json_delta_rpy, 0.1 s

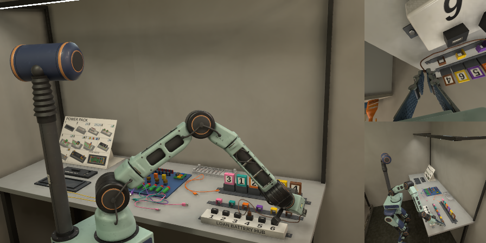R 627 -394 908, 78 1 -62, 0 100 1, 11. Base. Camera -633 -887 1644, 73 63 -26, 64 -77 -6

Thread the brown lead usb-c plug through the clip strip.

{"arm": {"position": {"x": 6.1, "y": 3.0, "z": -0.5}, "rotation": {"roll": -0.2, "pitch": 0.0, "yaw": 1.7}, "grip": 0.00}}
